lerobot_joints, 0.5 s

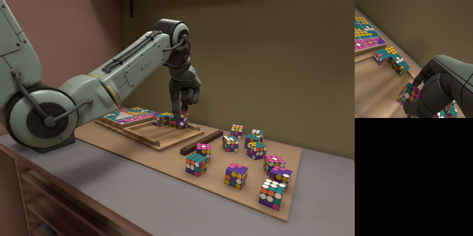R joints 29 15 108 11 -87 -16, 597 -222 114, 0 -1 -100, 98 -18 0, 20, tips 20 29 148, 20 82 150, 8 54 75, -13 52 67. Torso joints 680. Base. Camera -70 -377 296, 93 23 -28, 25 -97 4
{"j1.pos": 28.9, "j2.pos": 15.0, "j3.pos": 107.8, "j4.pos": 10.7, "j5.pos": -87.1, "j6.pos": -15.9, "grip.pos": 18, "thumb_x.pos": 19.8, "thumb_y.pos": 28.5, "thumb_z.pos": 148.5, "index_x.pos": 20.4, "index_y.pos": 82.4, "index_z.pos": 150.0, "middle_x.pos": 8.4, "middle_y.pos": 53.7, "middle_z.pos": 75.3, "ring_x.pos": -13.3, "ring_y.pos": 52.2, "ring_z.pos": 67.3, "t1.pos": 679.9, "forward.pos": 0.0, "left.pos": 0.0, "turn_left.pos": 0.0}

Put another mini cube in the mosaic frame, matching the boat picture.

{"j1.pos": 27.5, "j2.pos": 18.9, "j3.pos": 101.8, "j4.pos": 22.2, "j5.pos": -90.1, "j6.pos": -32.8, "grip.pos": 5, "thumb_x.pos": 20.6, "thumb_y.pos": 41.2, "thumb_z.pos": 145.4, "index_x.pos": 22.1, "index_y.pos": 69.5, "index_z.pos": 147.0, "middle_x.pos": 8.4, "middle_y.pos": 53.6, "middle_z.pos": 75.9, "ring_x.pos": -13.3, "ring_y.pos": 51.4, "ring_z.pos": 67.4, "t1.pos": 680.0, "forward.pos": 0.0, "left.pos": 0.0, "turn_left.pos": 0.0}
